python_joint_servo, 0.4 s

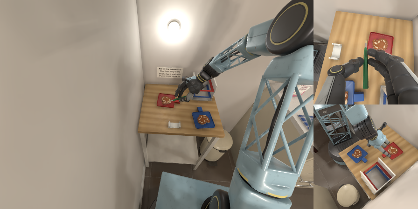R joints 7 36 16 106 29 46 -28, 672 203 120, -11 49 -86, 97 23 1, 10, tips 0 -18 176, 30 13 177, 0 15 178, -30 107 170. Torso joints 514. Camera 15 221 810, 62 14 -77, 22 -98 0
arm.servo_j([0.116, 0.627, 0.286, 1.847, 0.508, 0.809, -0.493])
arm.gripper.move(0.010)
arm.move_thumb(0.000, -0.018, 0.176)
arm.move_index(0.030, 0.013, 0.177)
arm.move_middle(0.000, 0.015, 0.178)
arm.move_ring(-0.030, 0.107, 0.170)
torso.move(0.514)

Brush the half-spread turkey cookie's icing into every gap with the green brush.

arm.servo_j([-0.056, 0.698, 0.257, 1.643, 0.028, 0.728, -0.063])
arm.gripper.move(0.007)
arm.move_thumb(0.000, -0.017, 0.175)
arm.move_index(0.030, 0.013, 0.178)
arm.move_middle(0.000, 0.013, 0.177)
arm.move_ring(-0.030, 0.116, 0.165)
